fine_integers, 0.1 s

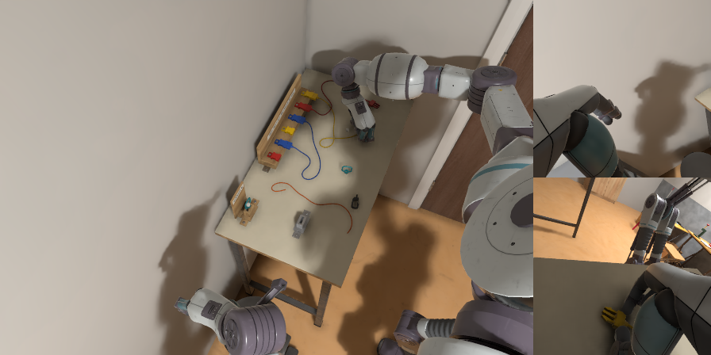R 488 -596 781, 1 1 -100, -74 67 0, 9, tips 24 36 133, 27 77 135, 9 55 85. L 551 241 1130, 0 0 -100, -100 0 0, 119, tips 21 14 152, 30 -130 154, 6 -130 154. Base. Camera 314 372 2130, 26 -43 -87, -90 -44 -5
48827,-59618,78071,-12766,28599,30,917,2443,3623,13263,2667,7699,13473,874,5462,8523,55057,24120,113011,22218,-22209,0,11900,2135,1351,15194,2995,-12959,15360,581,-13010,15448,0,0,0

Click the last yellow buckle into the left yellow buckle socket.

48828,-59617,79585,-12704,28627,31,0,2536,4485,12943,2812,6833,13117,874,5462,8253,55063,24114,113011,22217,-22209,0,11900,2134,1351,15194,2995,-12959,15360,581,-13010,15449,-11,-5,-2
